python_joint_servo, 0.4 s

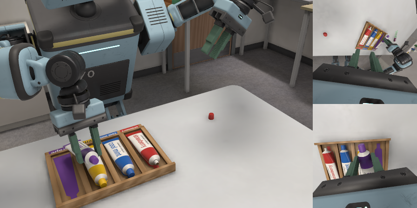R joints 134 33 -95 99 -89 85 -124, 556 -139 101, 23 1 -97, 16 -99 3, 36. L joints -20 131 67 85 145 -81 46, 518 220 271, 0 -59 -81, 21 -79 57, 30. Torso joints 385. Base. Camera 1117 -204 553, -78 35 -51, 43 90 -5
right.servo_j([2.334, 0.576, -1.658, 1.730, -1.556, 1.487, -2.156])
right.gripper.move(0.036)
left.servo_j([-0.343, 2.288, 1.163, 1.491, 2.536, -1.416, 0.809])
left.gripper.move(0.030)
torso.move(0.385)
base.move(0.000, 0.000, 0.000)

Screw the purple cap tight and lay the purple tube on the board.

right.servo_j([2.287, 0.630, -1.727, 1.602, -1.413, 1.529, -2.202])
right.gripper.move(0.030)
left.servo_j([-0.224, 2.333, 0.981, 1.493, 2.639, -1.368, 1.636])
torso.move(0.383)
